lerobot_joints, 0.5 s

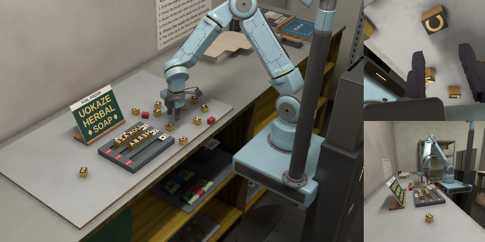R joints 0 33 48 117 -49 53 -20, 416 254 77, 0 0 -100, 97 -25 0, 37. Torso joints 438. Camera -496 1366 1064, 51 -64 -57, -78 -62 0
{"j1.pos": 0.5, "j2.pos": 33.3, "j3.pos": 48.1, "j4.pos": 116.8, "j5.pos": -49.1, "j6.pos": 52.6, "j7.pos": -20.5, "grip.pos": 52, "t1.pos": 438.2}

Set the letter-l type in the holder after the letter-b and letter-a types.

{"j1.pos": 20.1, "j2.pos": 25.4, "j3.pos": 49.2, "j4.pos": 130.9, "j5.pos": -43.9, "j6.pos": 42.2, "j7.pos": -23.2, "grip.pos": 52, "t1.pos": 438.4}
